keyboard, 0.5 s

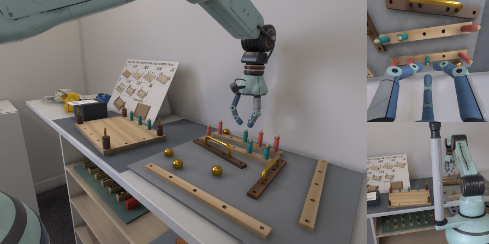R 214 193 651, -1 100 0, -17 0 99, 25, tips 0 -20 146, 18 10 146, -17 10 146. Base. Camera 284, 1 30 96, 100 -3 0

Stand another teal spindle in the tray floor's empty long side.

> d1 f7 s1
